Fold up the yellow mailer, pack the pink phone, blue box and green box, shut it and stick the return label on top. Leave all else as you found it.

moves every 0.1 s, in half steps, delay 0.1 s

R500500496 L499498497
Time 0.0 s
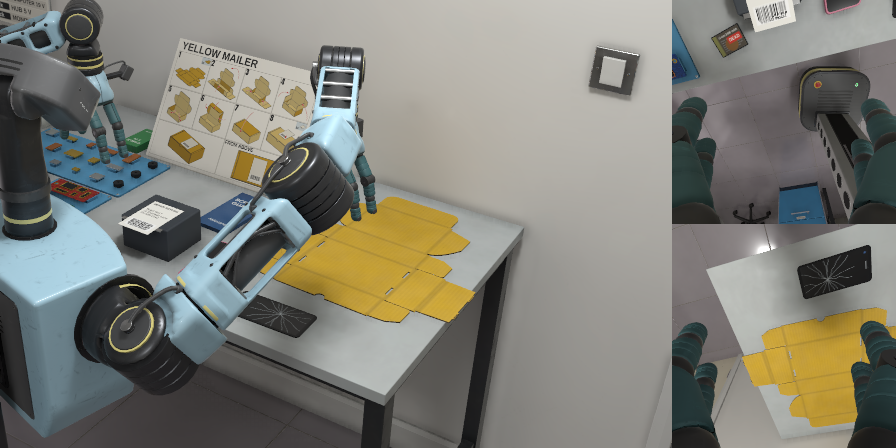C530 R508677576500600500428500569112t519434631i519566631m481566631r481434631e497636502 L399676615500600500572500431111t519566631i519434631m481434631r481566631e330650599

R499496497 L500496496
R499486497e498490504 L500486496e502486501
R499472497e498476504 L500472496e502472501
R500458496e499460502 L499458497e502456501
R500446496e498452504 L499444497e503446499
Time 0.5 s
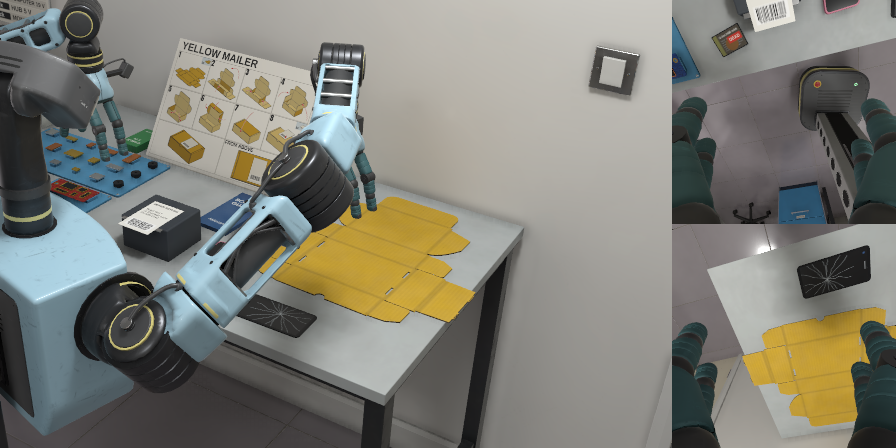C530 R508675577500600500428500569112t519434631i519566631m481566631r481434631e497633502 L399673615500600500572500431111t519566631i519434631m481434631r481566631e330647599

R500436496e495448504 L499436497e504440500
R499436497e495446506 L499434497e504440500
R499440497e497446505 L499440497e504442500
R499444497e499446502 L502444496e502442501
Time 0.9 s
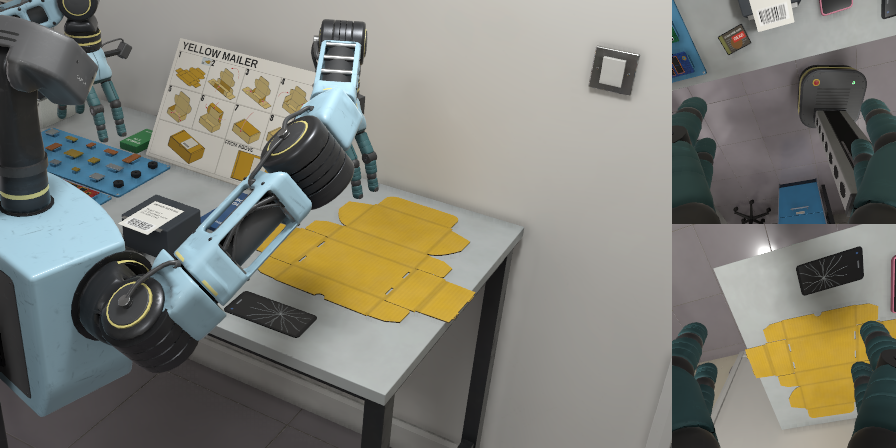C530 R508665577500600500428500569112t519434631i519566631m481566631r481434631e497624502 L399663615500600500572500431111t519566631i519434631m481434631r481566631e331637599

R500444496e501446503 L502444496e502442501
R500444496e501446503 L500444496e502442501
R500442496e499446502 L500440496e502442501
R500442496e498446504 L499440497e502442501
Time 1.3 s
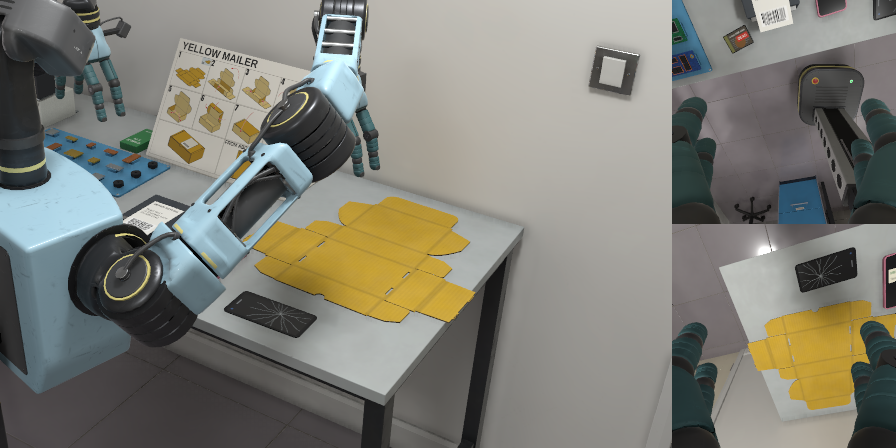C530 R508655577500600500428500569112t519434631i519566631m481566631r481434631e497614502 L399654615500600500572500431111t519566631i519434631m481434631r481566631e331628599

R500444496e498446504 L499442497e502444501
R500446496e499448502 L499446497e502444501
R500446496e501448503 L500448496e502446501
R500446496e501448503 L500446496e502444501
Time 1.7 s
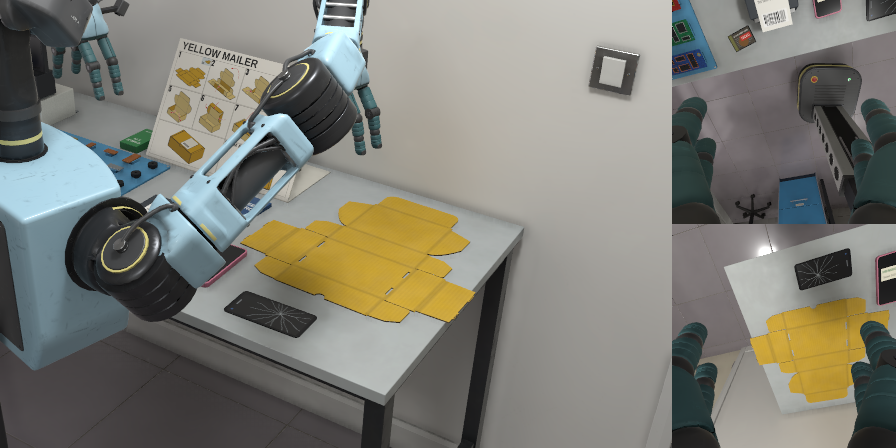C530 R508646576500600500428500569112t519434631i519566631m481566631r481434631e497605502 L399644615500600500572500431111t519566631i519434631m481434631r481566631e331619599

R500444496e498446504 L500442496e502442501
R499446497e498448504 L499446497e502444501
R499454497e502450501 L499454497e499448502
R499468497e504462502 L499470497e499462502
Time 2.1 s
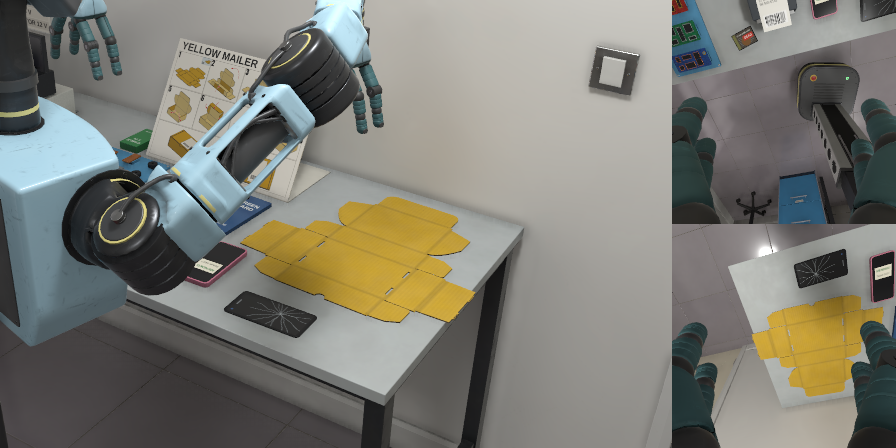C530 R508637576500600500428500569112t519434631i519566631m481566631r481434631e497596502 L399635615500600500572500431111t519566631i519434631m481434631r481566631e330610599

L500484496
hold
hold
hold
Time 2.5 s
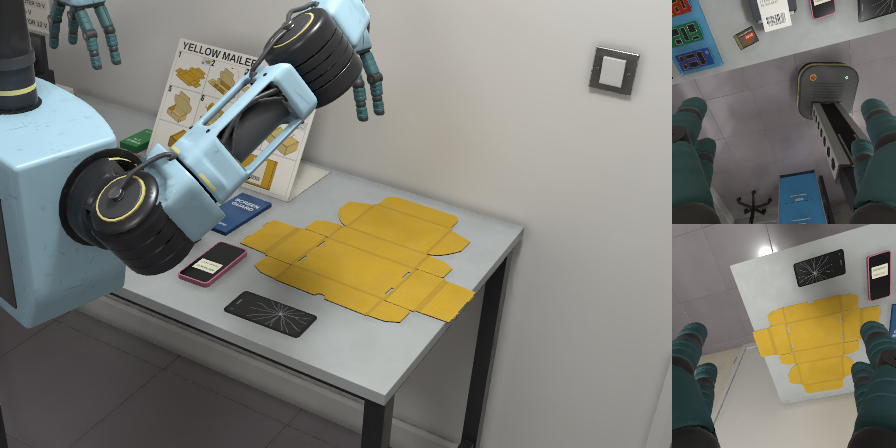C530 R508634577500600500428500569112t519434631i519566631m481566631r481434631e497593502 L399633615500600500572500431111t519566631i519434631m481434631r481566631e330607599

B502500501
B507500502
B514501503
B522501505
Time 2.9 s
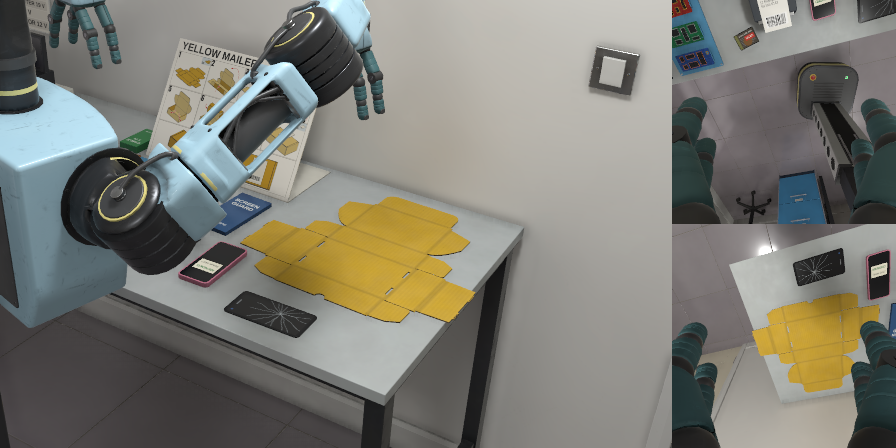C530 R508634578500600500428500569112t519434631i519566631m481566631r481434631e499593504 L400633616500600500572500431111t519566631i519434631m481434631r481566631e332607601

L505500503 B529501507
B535502509
B540502510
B544502511
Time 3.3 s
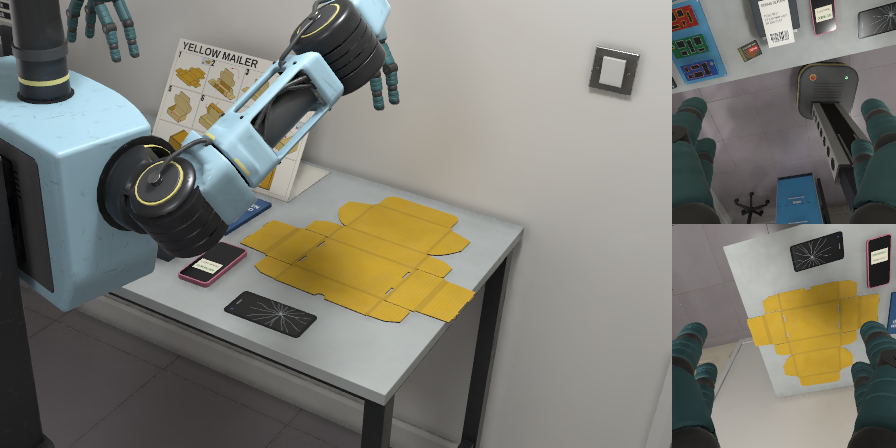C530 R516634592500600500426500567112t519434631i519566631m481566631r481434631e508593517 L407633628500600500574500433111t519566631i519434631m481434631r481566631e338607610

R498498495 B549502512
B553503513
B556503514
B557503515
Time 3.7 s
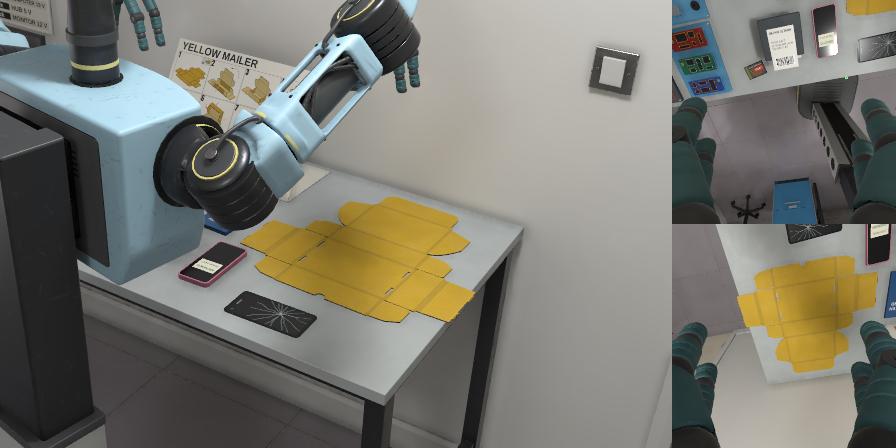C530 R526634612500600500424500564112t519434631i519566631m481566631r481434631e521593537 L415633644500600500577500436111t519566631i519434631m481434631r481566631e348607624

B558503515
B558504515
B558504514
B556503514
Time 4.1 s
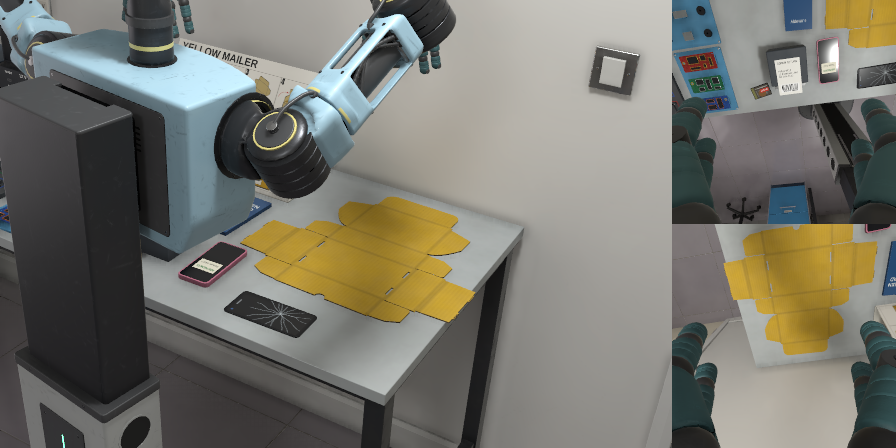C530 R536634636500600500421500561112t519434631i519566631m481566631r481434631e534593561 L424633663500600500579500439111t519566631i519434631m481434631r481566631e357607640

B553502513
B550502513
B546502512
B541502511
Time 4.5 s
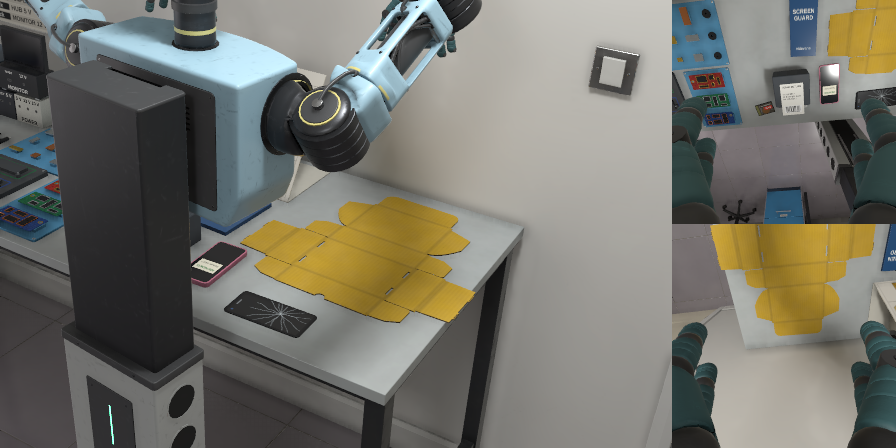C530 R545634658500600499419500558112t519434631i519566631m481566631r481434631e546593581 L432633680500600500581500442111t519566631i519434631m481434631r481566631e366607654

B536502509
B530502507
B523501505
B516501504
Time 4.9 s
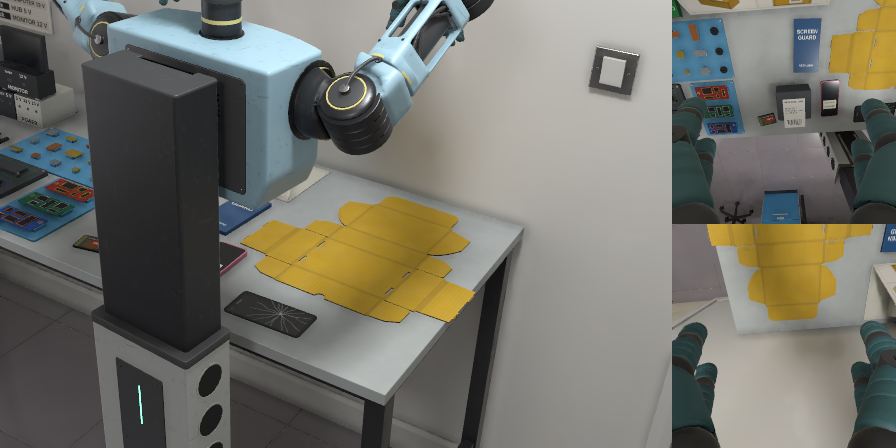C530 R549634671500600499417500556112t519434631i519566631m481566631r481434631e552593594 L436633691500600499583500444111t519566631i519434631m481434631r481566631e370607663

B509500503
hold
hold
hold
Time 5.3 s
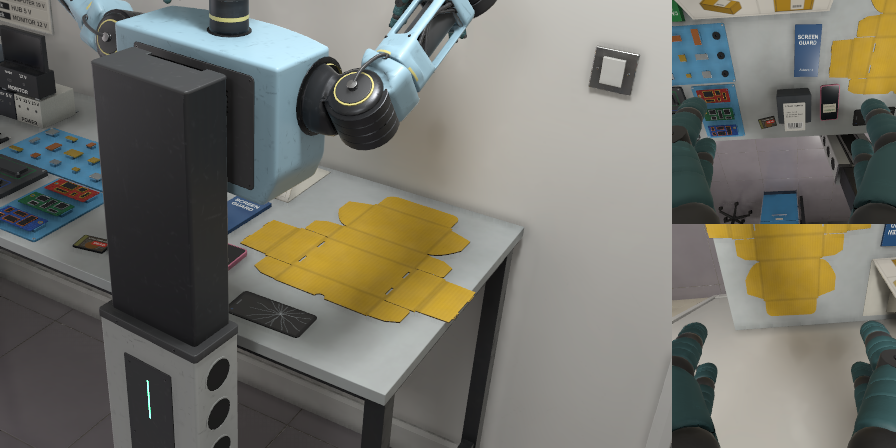C530 R550634672500600500417500556112t519434631i519566631m481566631r481434631e553593597 L437633692500600500583500444111t519566631i519434631m481434631r481566631e371607664

hold
hold
hold
L504500497502500501500
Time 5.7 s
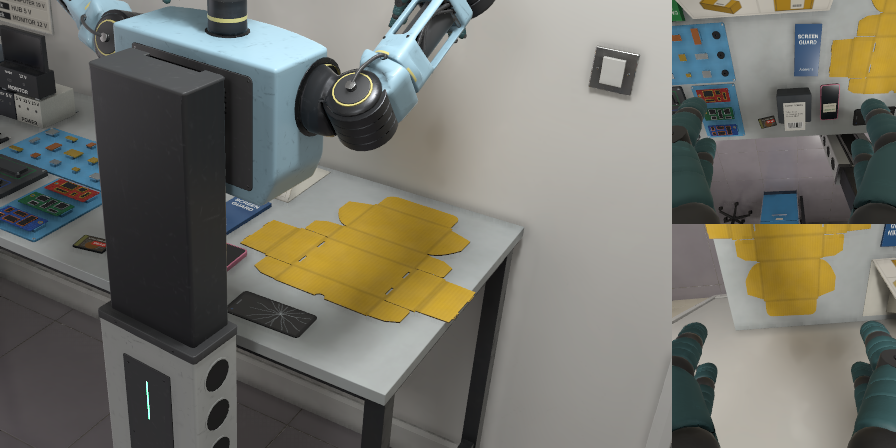C530 R550634673500600499417500556112t519434631i519566631m481566631r481434631e553593597 L437633692500600500583500444111t519566631i519434631m481434631r481566631e371607665

L507506499505500503500
L515514506510498503500
L527528514515498506500e516494513
L538540522523500508500e522494518
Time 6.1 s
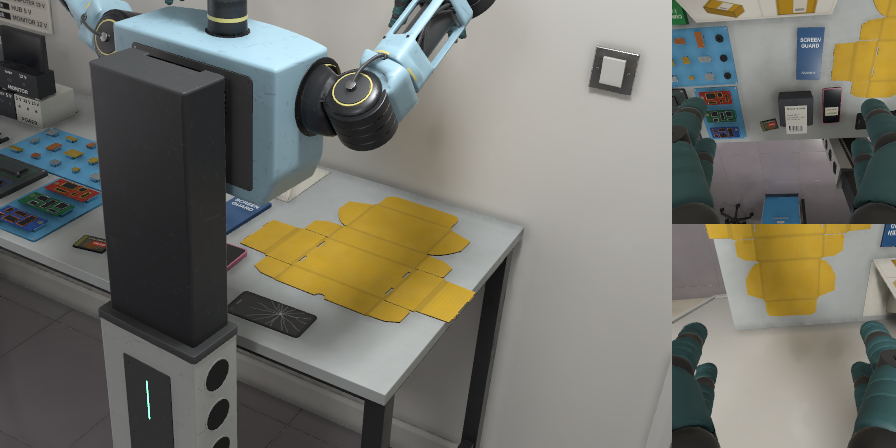C530 R550634672500600500417500556112t519434631i519566631m481566631r481434631e553593597 L439635693498600504583504445111t519566631i519434631m481434631r481566631e373606665

L551552527530502507500e531494523
L566562530537506506500e535496528
L585574531544512498500e543502534
L613586534550520486500e548508539
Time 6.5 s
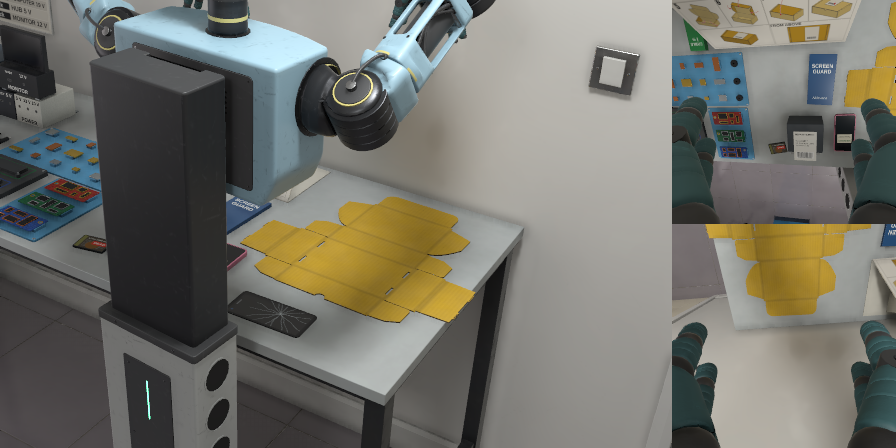C530 R550634673500600500417500556112t519434631i519566631m481566631r481434631e553593597 L448645699494597523582518445111t519566631i519434631m481434631r481566631e378605670

L642590536553526467500e548514539
L660580530552534448500e539522534
L666560519545540431500e524524524
L661538503536548419500e506530514
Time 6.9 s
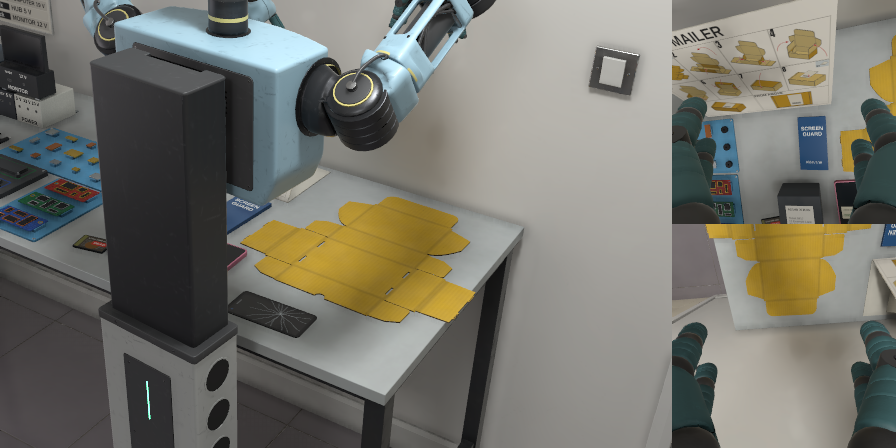C530 R550634673500600500417500556112t519434631i519566631m481566631r481434631e553593597 L474659706520585548576518438111t519566631i519434631m481434631r481566631e386607676

L652516481527558415500e498530508
L642496448521570416500e490530506
L632478409519586422500e493528505
L616462360521606430500e497526505
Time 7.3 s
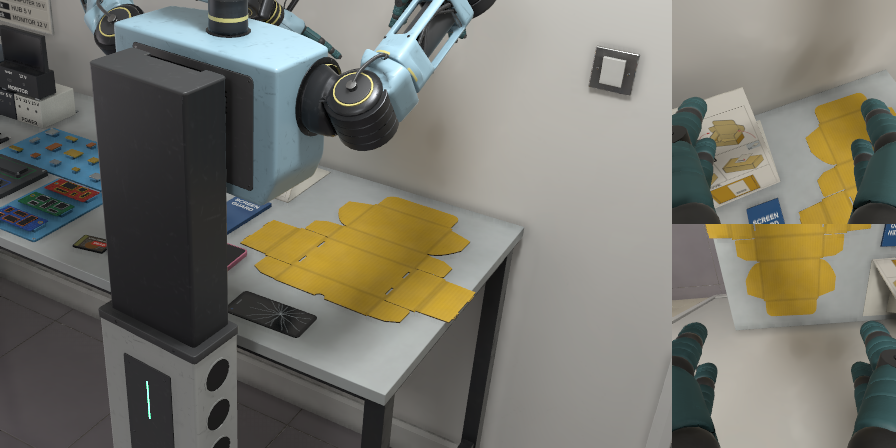C530 R550634673500600500417500556112t519434631i519566631m481566631r481434631e553593597 L500659701570557542553497415111t519566631i519434631m481434631r481566631e387611677

L595454310527626440500e504524509
L561456272539644452500e516522513
L518474254552652466500e525520517
L474504261565654480500e532522521
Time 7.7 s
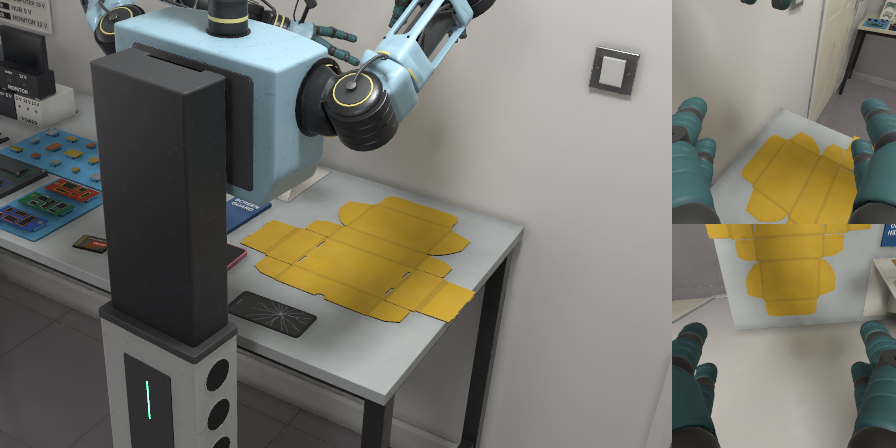C530 R550634673500600500417500556112t519434631i519566631m481566631r481434631e553593597 L514652667594530485481511402111t519566631i519434631m481434631r481566631e389613679

L436538290573648491500e538524522
L408572336578640502500e543528522
L392596391582628511500e543526521
L389610449587612519500e543524518
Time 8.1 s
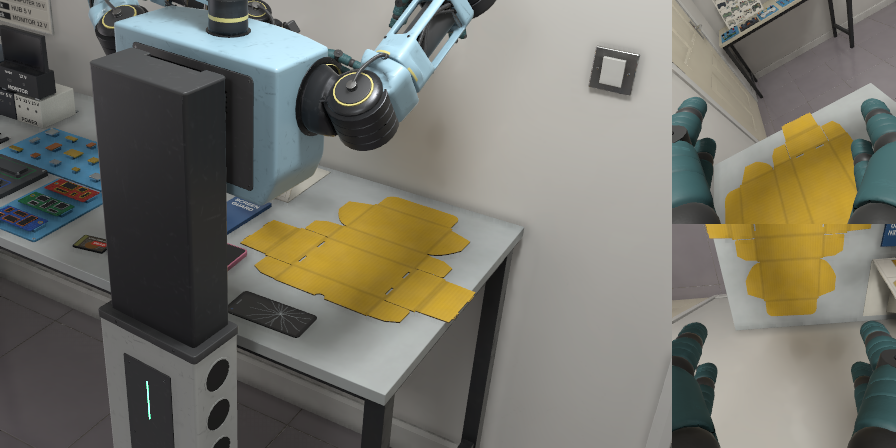C530 R550634672500600500417500556112t519434631i519566631m481566631r481434631e553593597 L501661635560546435421543457111t519566631i519434631m481434631r481566631e394617682

L396610500589596524500e536522517
L411602541590580527500e537522515
L429586571588564526500e536518512
L446566589585550524500e537518511
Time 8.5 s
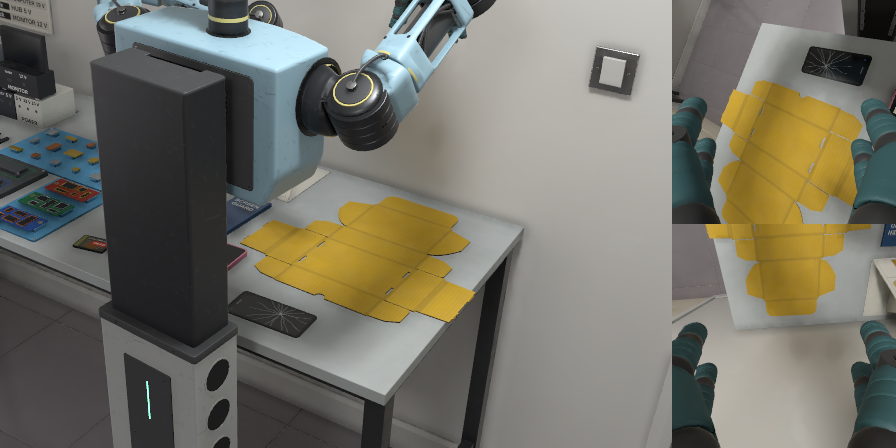C530 R550634673500600500417500556112t519434631i519566631m481566631r481434631e553593597 L484679638521582447410537522111t519566631i519434631m481434631r481566631e399621684

L463546596578536523500e533520510
L476528593569526518500e532516508
L485516585561518514500e524514506
L490506571549512510500e516508504
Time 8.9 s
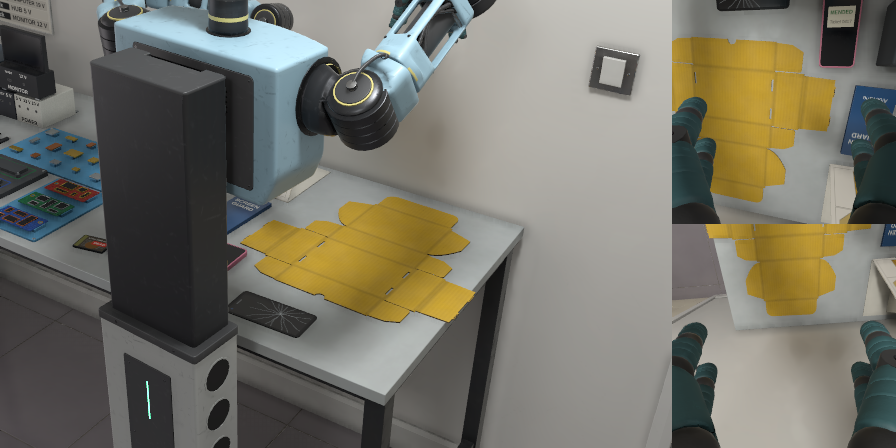C530 R550634673500600500417500556112t519434631i519566631m481566631r481434631e553593597 L478686655504598482414513549111t519566631i519434631m481434631r481566631e403624686

L494500555538506509500e516508504
L497496537526504507500e514504503
Le510506503
hold
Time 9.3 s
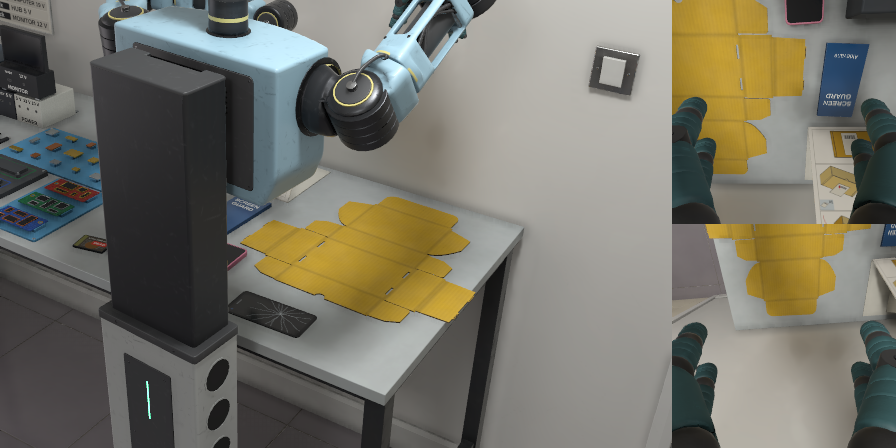C530 R550634673500600500417500556112t519434631i519566631m481566631r481434631e553593597 L477686663500600499415501553111t519566631i519434631m481434631r481566631e405625686

L498500499503500499500
L499500497
hold
hold
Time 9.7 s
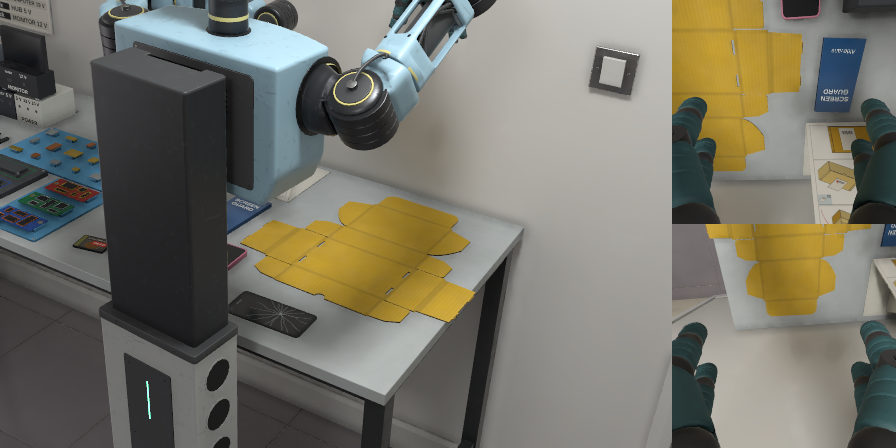C530 R550634673500600500417500556112t519434631i519566631m481566631r481434631e553593597 L477686663500600500415500553111t519566631i519434631m481434631r481566631e405625686

hold
hold
L500498496
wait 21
R511534492500466500500t500503500i500497500m500497500r500503500 L537526506t500497500i500504500m500504500r500496500
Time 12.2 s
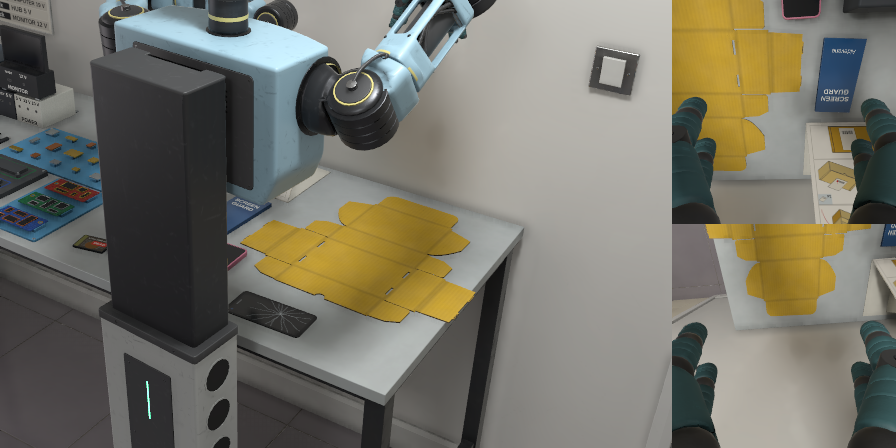C530 R550634673500600500417500556112t519434631i519566631m481566631r481434631e553593597 L477686663500600500415500553111t519566631i519434631m481434631r481566631e405625686

R524570488500432500500t500512500i500488500m500488500r500512500 L577554518t500488500i500512500m500512500r500488500
R535600485500404500500 L609578525t500488500i500512500m500512500r500488500
R541610486502396501500t500511500i500489500m500489500r500511500 L621584527t500497501i500506502m500506502r500495502
R540610485502396501500t500511499i500490499m500490499r500510499 L622586526t500485502i500524502m500524502r500476502
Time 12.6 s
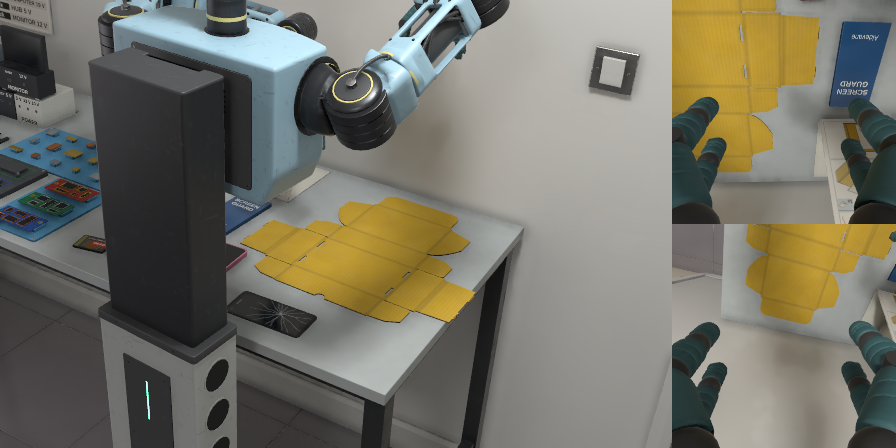C530 R555648671500600500401500514092t519446631i519554632m481554632r481446632e560598595 L492697667499600499415500553094t519555632i519445632m481445632r481555632e420630687

R536608483500396500500t500511497i500489499m500489499r500511499 L618584526t500495501i500507501m500507501r500493501
R532608483500396500500t500511492i500489495m500489495r500511495 L615584526504500497500t500480500i500527499m500527499r500472499
R533608484501394498500t500516484i500488487m500488487r500512487 L617584527t500505498i500491497m500491497r500508497
R534610486503394499500t500515483i500483482m500483482r500517482 L617586527
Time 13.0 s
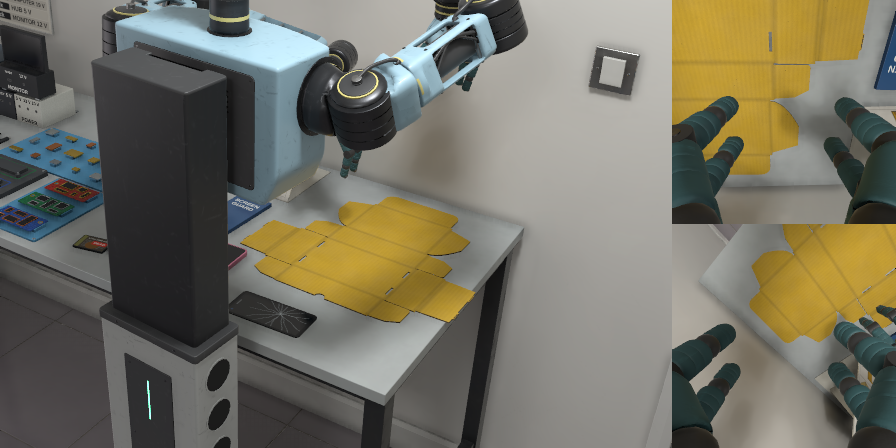C530 R561666669500600500411500455064t519461624i519542627m481542627r481458627e567607592 L512711672498600499415499553063t519542633i519463633m481463633r481537633e439638683

R537612486503394499500t500512486i500486484m500486484r500514484 L615588526r500516498
R538616484507396499500t500506493i500489488m500489488r500511488 L594602522i500492499
R539622482512396499500t500503497i500496495m500496495r500504495 L570614517
R542626481516396499500t500501499i500497497m500497497r500503497e528562472 L540614510m500499500
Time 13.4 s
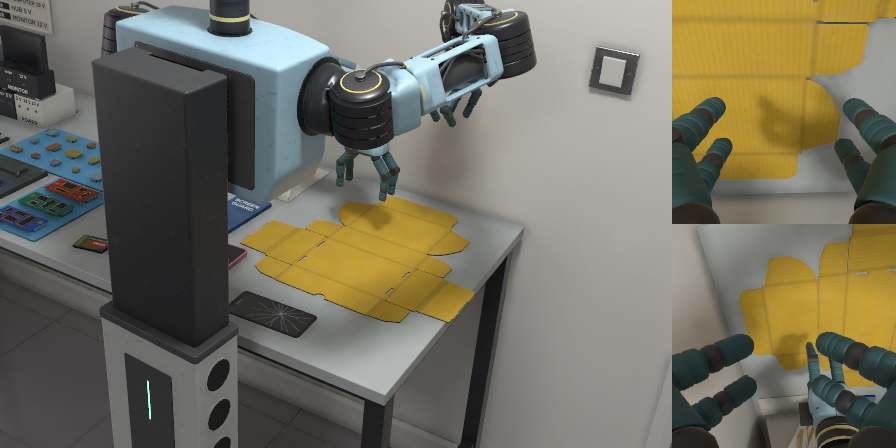C530 R568686667499600503453502412037t519474610i519527611m481527611r481473611e572617590 L529728676498600499415499553089t519553631i519447631m481447631r481552631e457648672

R542632481519396499500t500502499i500498499m500498499r500502499 L516600504
R543634482522396500500t500505497i500492497m500492497r500508497 L502576501
R543636482522398500500t500502499i500497499m500497499r500503499 L497556501
R545636483524398501500t500499500i500501499m500501499r500499499 L497538501
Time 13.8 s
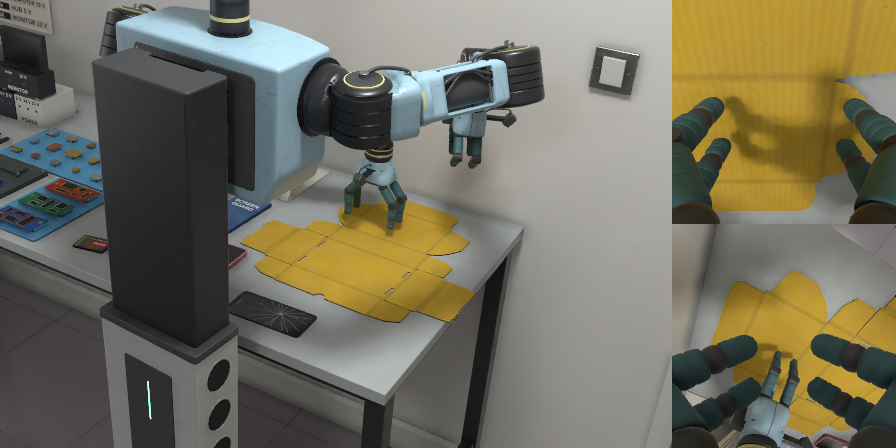C530 R575708664494599511511512401029t519477608i519522609m481522609r481478609e576629585 L531742676499600500415499553089t519553631i519447631m481447631r481553631e462656664

R545638483522400500500 L498528499
R536646487521414500500t500498501i500503500m500503500 L496520498
R522650493516432499500r500499500 L496518498
R505638498512460499500
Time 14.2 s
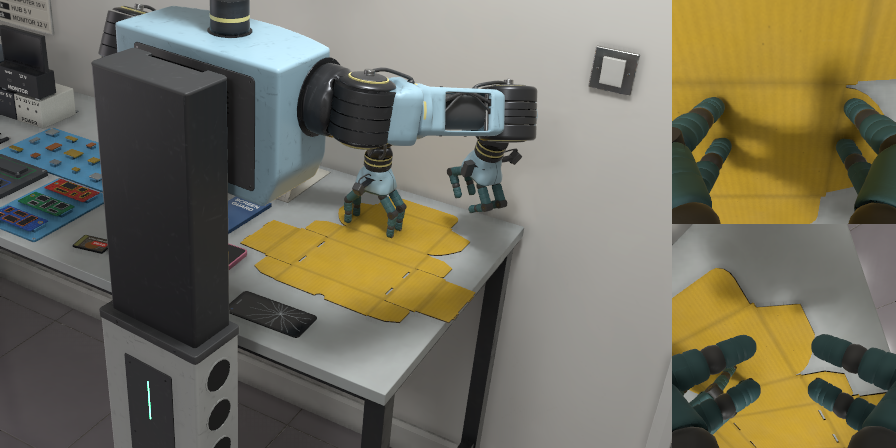C530 R581732662485597517558522422034t519475610i519525609m481525609r481475609e573645586 L531745676500600500415500553089t519553631i519447631m481447631r481553631e463658661

R495616504
R493576505
hold
Li500499500
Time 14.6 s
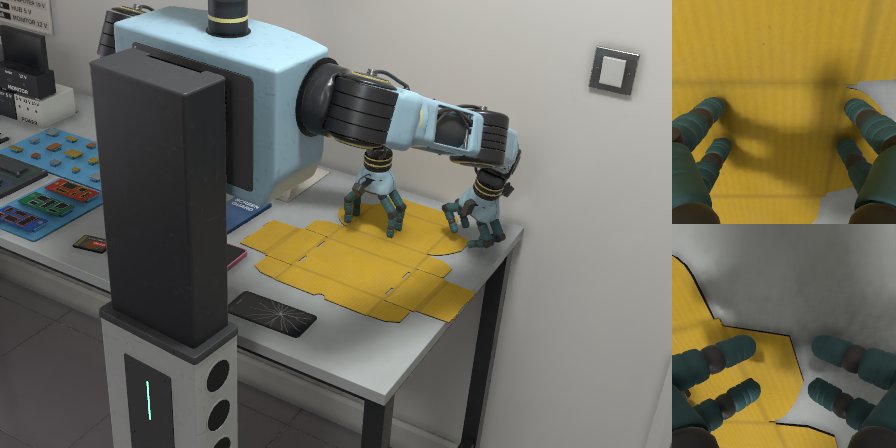C530 R581748662483597518564525427034t519475610i519525609m481525609r481475609e566656591 L531746676500600500415500553089t519553631i519447631m481447631r481553631e464658661

R498500504501500498500 Lm500499500
hold
hold
hold
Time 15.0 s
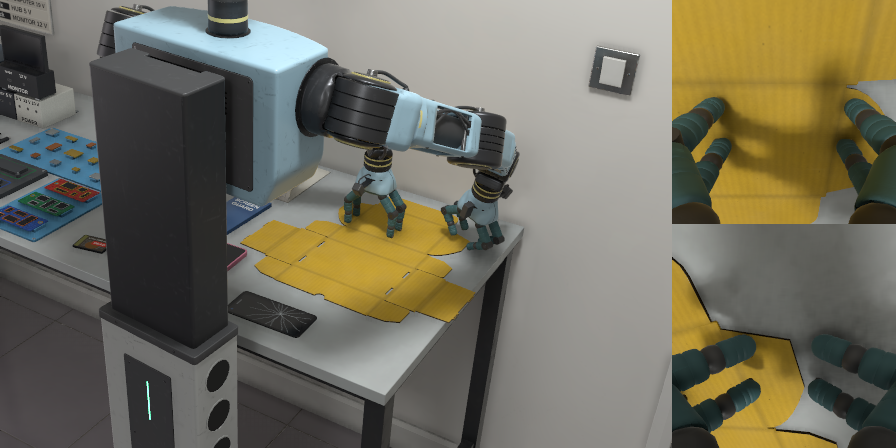C530 R581748663484597518565524428034t519475610i519525609m481525609r481475609e566656591 L531746676500600500415500553090t519553631i519447631m481447631r481553631e464658661

hold
hold
R499498502
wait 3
R497508501
R496516500
R492516503
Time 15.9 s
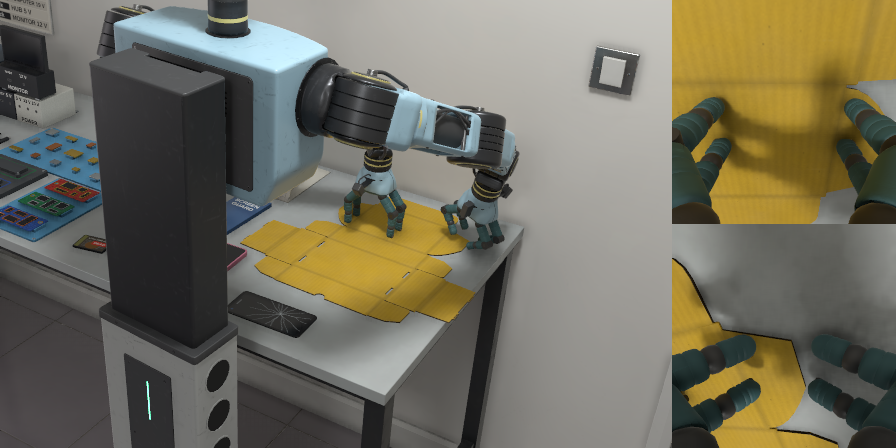C530 R581748663484597518565524428034t519475610i519525609m481525609r481475609e565657592 L531746676500600500415500553090t519553631i519447631m481447631r481553631e464658661

R488512505 Li500498501m500499501
R484504510502500501500
R481502510504500505500i500501501m500501501 L496514500
R484498510514500512500
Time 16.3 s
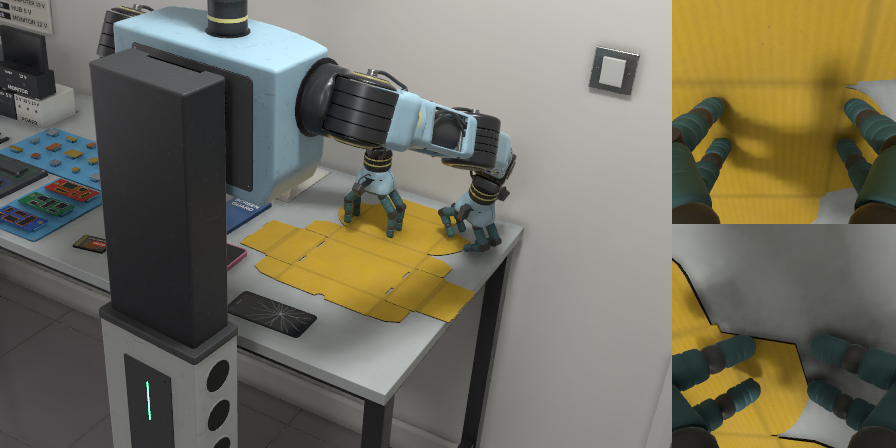C530 R579750664484597519564525428033t519475610i519525609m481524609r481475609e564658593 L531745676500600500415500553089t519553631i519447631m481447632r481553631e464658661

R488496505525500522500
R489494503533500528500 Li500498500
R489492503535502532500 Lm500498499
R489488503531502527500 Lt500499500
